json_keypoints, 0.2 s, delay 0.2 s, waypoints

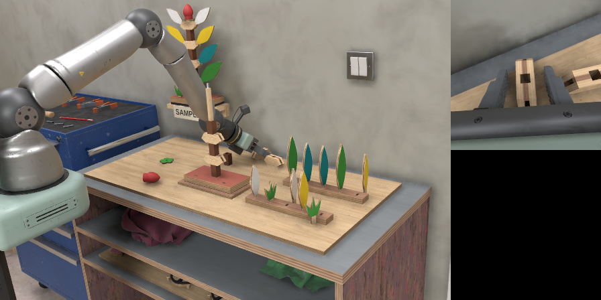R 754 -124 29, 72 -27 -64, -35 -94 0, 46. Base. Camera -467 -1065 593, 70 63 -33, 65 -76 -8
{"arm": {"points": [668.3, -91.6, 106.6, 765.9, -92.8, 29.4, 742.9, -154.5, 29.4]}, "base": [0.0, 0.0, 0.000]}

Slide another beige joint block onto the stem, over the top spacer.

{"arm": {"points": [667.2, -90.9, 106.0, 759.2, -108.2, 29.2, 748.0, -138.1, 29.1]}, "base": [0.0, -0.4, 0.000]}
